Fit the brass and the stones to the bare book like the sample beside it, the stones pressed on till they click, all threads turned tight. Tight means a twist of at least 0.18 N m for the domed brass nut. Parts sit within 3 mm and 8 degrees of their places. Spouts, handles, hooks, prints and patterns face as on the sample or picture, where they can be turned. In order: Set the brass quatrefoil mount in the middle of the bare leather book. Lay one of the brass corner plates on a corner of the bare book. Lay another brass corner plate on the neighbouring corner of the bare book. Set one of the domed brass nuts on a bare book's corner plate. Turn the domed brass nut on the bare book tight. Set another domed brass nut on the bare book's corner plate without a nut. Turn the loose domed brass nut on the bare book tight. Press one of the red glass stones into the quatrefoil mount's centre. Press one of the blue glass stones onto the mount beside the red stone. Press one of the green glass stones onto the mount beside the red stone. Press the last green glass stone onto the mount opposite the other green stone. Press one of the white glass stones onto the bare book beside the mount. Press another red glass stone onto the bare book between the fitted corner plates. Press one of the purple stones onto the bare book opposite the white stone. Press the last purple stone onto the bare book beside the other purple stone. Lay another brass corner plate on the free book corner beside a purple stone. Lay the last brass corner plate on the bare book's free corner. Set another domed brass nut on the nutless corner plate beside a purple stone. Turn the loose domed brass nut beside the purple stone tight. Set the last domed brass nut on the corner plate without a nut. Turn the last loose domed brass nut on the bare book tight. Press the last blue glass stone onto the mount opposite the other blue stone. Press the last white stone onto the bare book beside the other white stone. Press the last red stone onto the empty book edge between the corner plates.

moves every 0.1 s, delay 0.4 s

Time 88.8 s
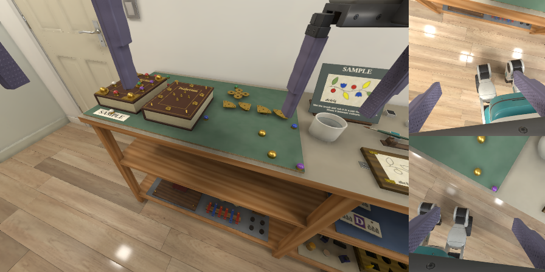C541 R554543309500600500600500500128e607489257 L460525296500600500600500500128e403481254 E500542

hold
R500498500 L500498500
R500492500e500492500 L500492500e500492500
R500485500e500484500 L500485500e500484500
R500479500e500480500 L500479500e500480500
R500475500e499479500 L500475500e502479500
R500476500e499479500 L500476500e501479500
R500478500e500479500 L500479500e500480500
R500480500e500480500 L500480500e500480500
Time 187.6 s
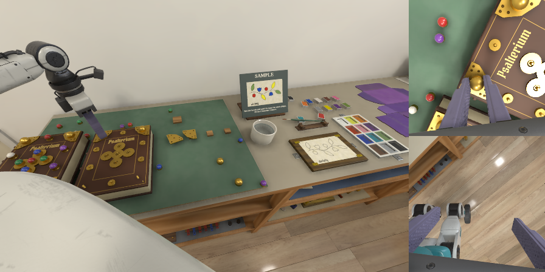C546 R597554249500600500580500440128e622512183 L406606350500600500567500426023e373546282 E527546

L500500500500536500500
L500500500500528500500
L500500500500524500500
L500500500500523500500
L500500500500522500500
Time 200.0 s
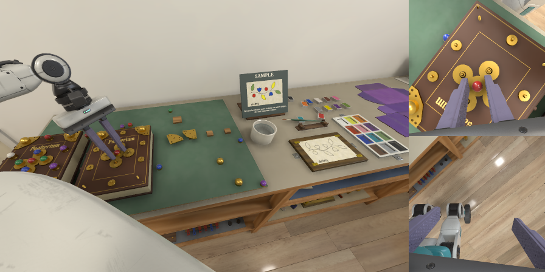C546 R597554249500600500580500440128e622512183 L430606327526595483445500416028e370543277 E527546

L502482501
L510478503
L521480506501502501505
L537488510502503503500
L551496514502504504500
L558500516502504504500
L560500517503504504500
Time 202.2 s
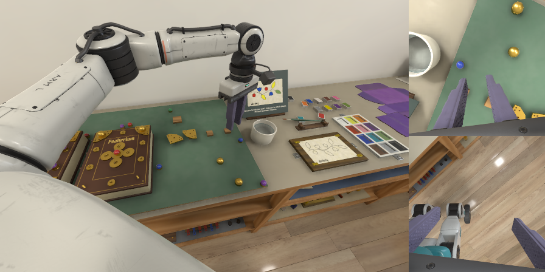C546 R597554249500600500580500440128e622512183 L529600354501600497427499432033e455533329 E527546

hold
L499500501501500500500
L500500500
L500501500
L500507499e501500499
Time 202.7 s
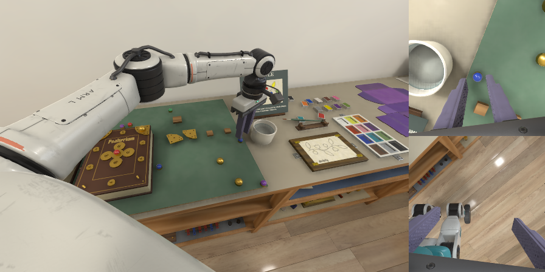C546 R597554249500600500580500440128e622512183 L537613357500600499426500433033e468541327 E527546

L500513499501501500500
L501516499
L500517500
L500513500
L500508500
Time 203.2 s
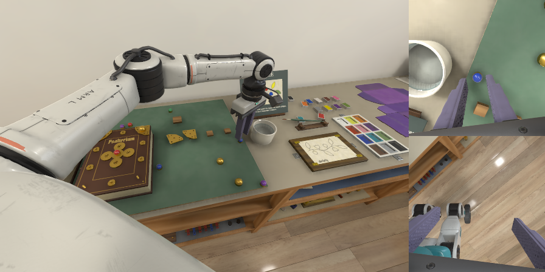C546 R597554249500600500580500440128e622512183 L537616357500600500425500433033e468541327 E527546

L500504500
hold
hold
L500499500500500500467
hold
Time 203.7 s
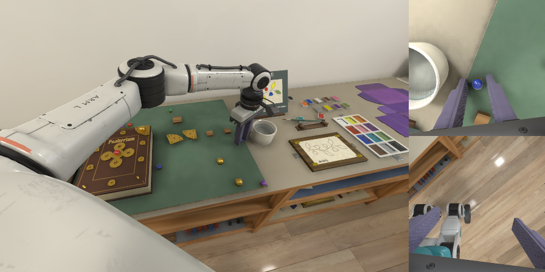C546 R597554249500600500580500440128e622512183 L537622357500600501425501434033e468545327 E527546

L500500500
hold
hold
hold
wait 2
L490489498
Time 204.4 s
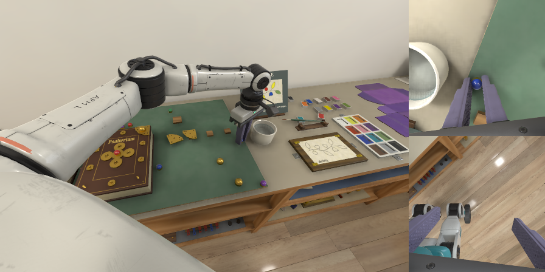C546 R597554249500600500580500440128e622512183 L537622357500600501425501434018e468545327 E527546

L479478496500501500500
L465467494499502500500
L454462492499503501500e452476507
L448461491499503501500e446477503
L445465489499504501500e443482498
L440476489499504501500e442490494
L437488488498504501500e440497489
